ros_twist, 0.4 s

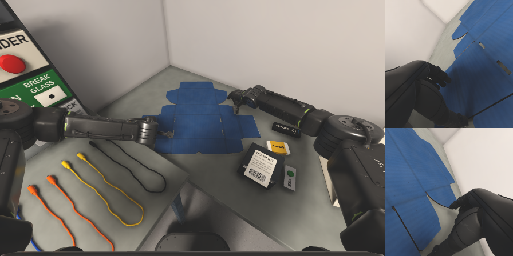R 721 -210 28, 25 -5 -97, 91 36 22, 59, tips 12 -11 103, 13 85 105, 5 36 64, -9 33 56, -18 33 52. L 548 174 27, 19 17 -97, -97 -14 -21, 62, tips 13 -2 105, 18 -76 106, 3 -77 105, -10 -77 102, -24 -79 90. Base. Head 0 50. Camera 132 0 543, 64 0 -77, 0 -100 0

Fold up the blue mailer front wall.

right_twist: {linear: {x: -0.021, y: 0.017, z: 0.091}, angular: {x: 0.00, y: 0.05, z: 0.04}}
right_gripper: {position: 0.044}
right_thumb: {thumb_x: -0.002, thumb_y: 0.030, thumb_z: -0.006}
right_index: {index_x: 0.000, index_y: -0.037, index_z: -0.019}
right_middle: {middle_x: 0.000, middle_y: 0.000, middle_z: 0.000}
right_ring: {ring_x: 0.000, ring_y: -0.003, ring_z: 0.000}
right_little: {little_x: -0.001, little_y: 0.001, little_z: -0.005}
left_twist: {linear: {x: 0.003, y: -0.003, z: 0.095}, angular: {x: 0.02, y: 0.00, z: -0.09}}
left_gripper: {position: 0.066}
left_thumb: {thumb_x: -0.002, thumb_y: 0.004, thumb_z: 0.000}
left_index: {index_x: 0.000, index_y: -0.007, index_z: 0.000}
left_middle: {middle_x: 0.000, middle_y: -0.005, middle_z: 0.000}
left_ring: {ring_x: 0.000, ring_y: -0.005, ring_z: 0.000}
left_little: {little_x: 0.000, little_y: -0.002, little_z: 0.000}
cmd_vel: {linear: {x: 0.000, y: 0.000}, angular: {z: 0.000}}
head: {pan: 0.00, tilt: 0.00}
